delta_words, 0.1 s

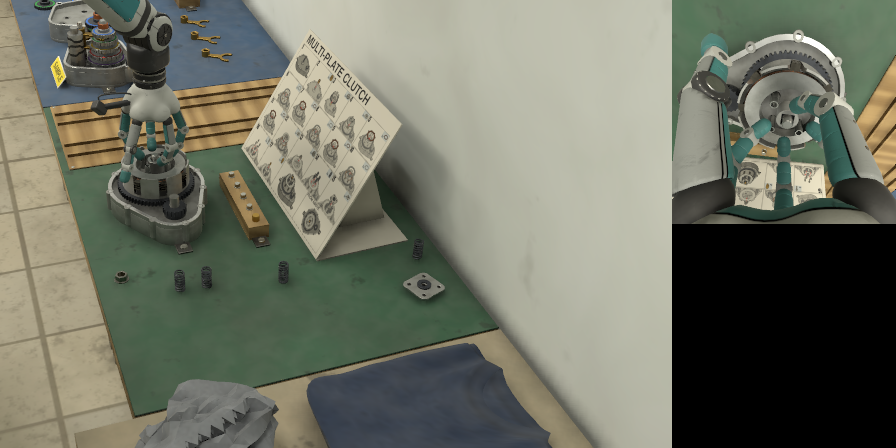R -296 939 1519, -1 100 -3, 39 3 92, 96, tips 0 -94 146, 23 -7 147, 21 30 147, -22 29 147, -23 -8 147. Base. Camera 1859, 3 58 81, 100 -6 0

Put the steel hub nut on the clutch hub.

R up 15 away 1 open 1t500500500i500500501m500499500r500500500l499500501
